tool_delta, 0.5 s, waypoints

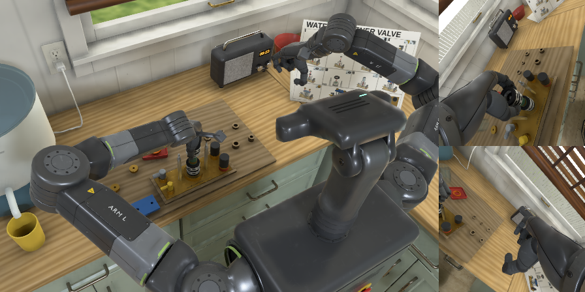R 227 690 865, 0 100 0, -67 0 75, 31, tips 16 15 107, 16 78 108, 6 44 74, -10 40 66, -21 39 60. L -38 851 723, 1 100 1, -15 1 -99, 34, tips 15 -22 124, 24 -71 125, 6 -72 124, -10 -43 56, -22 -42 51. Base. Camera 994, 3 75 66, 100 -5 0

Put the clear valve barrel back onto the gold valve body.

R500500500500500500499t500501500i500499500m500500500r500500499l500500500 L501500509500500500485t501484496i499508498m500508497r500500500l500500500 B500500500
